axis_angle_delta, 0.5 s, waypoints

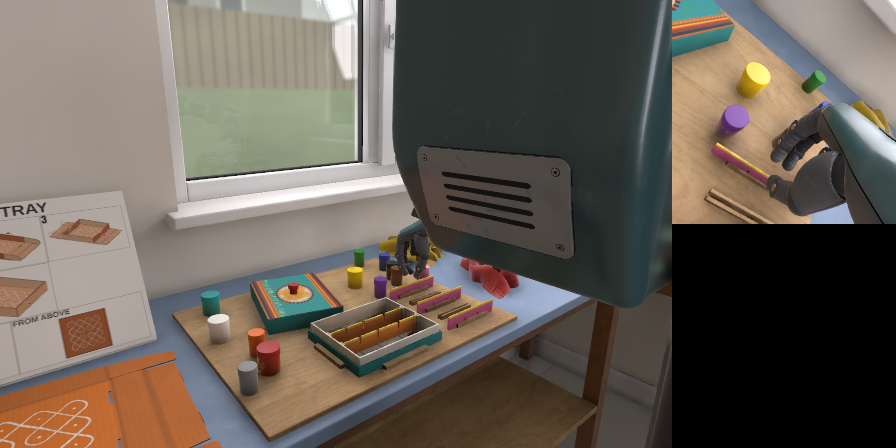R 516 -337 63, 0 2 -100, 100 3 0, 12, tips 15 34 124, 23 61 125, 6 60 125, -10 40 65, -22 39 59. Base. Camera -124 330 422, 78 -56 -26, -58 -81 -1

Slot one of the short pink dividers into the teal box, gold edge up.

position: -0.1 -0.1 -0.6; rotation: -0.42 -0.31 -0.85 1.3; gripper: 1.4; thumb: 0.0 -0.2 0.1; index: 0.0 0.0 0.0; middle: 0.0 0.1 0.1; ring: 0.0 0.0 0.1; little: 0.1 0.0 0.1
base: 0.0 0.0 0.0
